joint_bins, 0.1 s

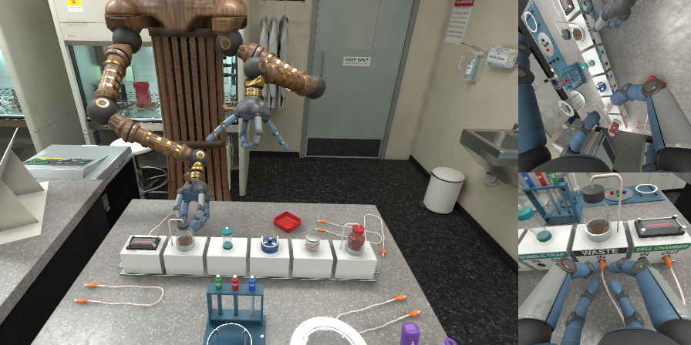R joints 4 62 -114 83 4 -78 -109, 734 142 94, 83 0 -56, -43 -65 -63, 30, tips 0 -25 179, 25 0 179, 0 25 179, -25 0 179. L joints 76 67 -83 127 58 -88 68, 653 357 371, 46 -6 -89, -82 -40 -40, 34, tips 0 27 163, 145 0 158, -1 -27 163, -146 0 157. Torso joints 490. Base. Camera 1661 394 812, -88 0 -47, -1 100 2

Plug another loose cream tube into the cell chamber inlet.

137 126 127 139 122 124 137 39 128 128 128 128 128 128 128 128 128 128 128 128 128 128 128 128 128 128 128 45 128 128 128 128 128 128 128 128 128 128 128 128 128 128 128 128
